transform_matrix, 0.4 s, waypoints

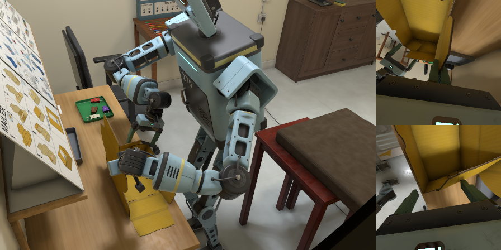R 335 16 916, 41 1 -91, 91 0 41, 105. L 480 217 1009, 3 -72 -69, 100 2 2, 2. Base. Camera 685 1110 1883, -37 -71 -61, -90 43 5
right matrix: -0.005 0.911 0.413 0.335 1.000 0.003 0.005 0.016 0.004 0.413 -0.911 0.916; gripper: 0.105
left matrix: 0.004 1.000 0.028 0.480 0.692 0.018 -0.722 0.217 -0.722 0.022 -0.691 1.009; gripper: 0.002
base: 0.000 0.000 0.000

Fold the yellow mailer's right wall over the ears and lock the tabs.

right matrix: -0.005 0.911 0.413 0.366 1.000 0.003 0.005 0.025 0.004 0.413 -0.911 0.914; gripper: 0.097
left matrix: -0.009 1.000 0.014 0.476 0.695 0.016 -0.719 0.214 -0.719 0.003 -0.695 1.002; gripper: 0.000
